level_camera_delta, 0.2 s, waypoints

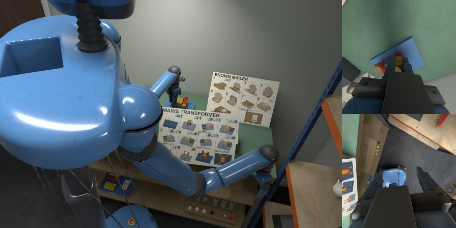R 408 939 608, 0 100 0, 38 0 -93, 94. L 51 966 1244, 1 100 0, -59 0 81, 22. Base. Camera 1936, 3 65 76, 100 -4 0

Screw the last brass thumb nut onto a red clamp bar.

R500501500 L500503500500568501478 B500500500
